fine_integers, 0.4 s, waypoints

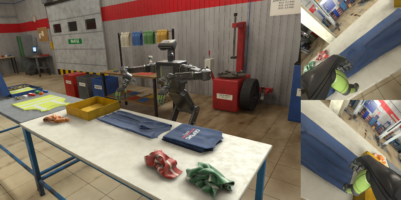R 553 -187 147, 1 0 -100, 100 -1 1, 51, tips 15 14 124, 21 79 125, 4 79 125, -12 80 121, -28 82 109. L 477 231 159, 0 0 -100, -100 0 0, 50, tips 15 -14 125, 21 -79 125, 4 -79 125, -13 -79 122, -27 -82 110. Base. Camera 1865 1372 729, -71 -65 -29, -66 75 -6
55305,-18684,14750,22236,22090,65,5053,1505,1379,12430,2086,7936,12506,448,7929,12521,-1241,8000,12142,-2763,8181,10920,47719,23145,15938,22172,-22173,9,5021,1511,-1414,12450,2087,-7934,12527,396,-7935,12510,-1252,-7945,12191,-2737,-8203,10959,0,0,0

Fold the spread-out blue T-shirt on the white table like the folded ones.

55382,-18627,14690,22234,22090,43,5079,1544,1323,12385,2090,7931,12509,452,7932,12518,-1232,8027,12128,-2764,8232,10954,47847,23183,15856,22163,-22159,-5,5030,1495,-1425,12376,2114,-8008,12505,407,-7987,12505,-1249,-7963,12193,-2731,-8220,10956,1416,2992,-1108
